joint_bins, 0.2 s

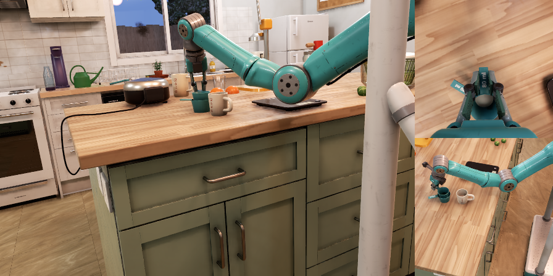R joints -27 51 73 -20 -110 39, 1021 290 979, 33 -19 -93, -36 -93 6, 17. Camera -72 772 1103, 88 -40 -25, -43 -90 -7

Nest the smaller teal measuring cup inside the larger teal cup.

128 125 127 128 131 129 36
